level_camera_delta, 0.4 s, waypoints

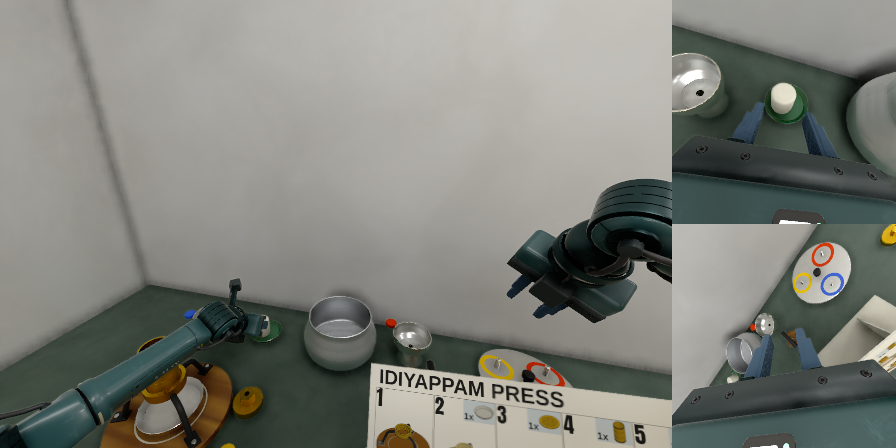R 306 249 345, 10 83 55, 62 38 -68, 32. L -229 493 580, 5 66 75, 99 7 -13, 55. Base. Camera 584, 0 33 94, 100 0 0

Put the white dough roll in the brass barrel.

R500500500 L504510506503492491500 B500500500
